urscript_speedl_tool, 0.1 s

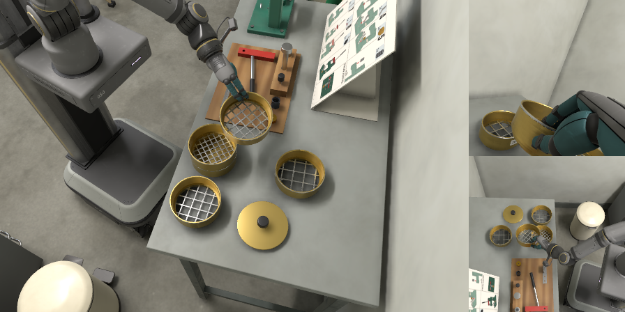R 10 709 596, 53 82 -23, 12 -34 -93, 0, tips 13 34 104, 17 47 105, 3 43 106. Base. Camera 882, -1 86 51, 100 2 0

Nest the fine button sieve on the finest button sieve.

speedl(in_tool([0.000, 0.000, 0.000, 0.00, 0.00, 0.00]), a=5)
rq_move(255)
set_thumb([0.000, 0.000, 0.000])
set_index([0.000, 0.000, 0.000])
set_middle([0.000, 0.000, 0.000])
set_base([-0.125, -0.025, -0.01])
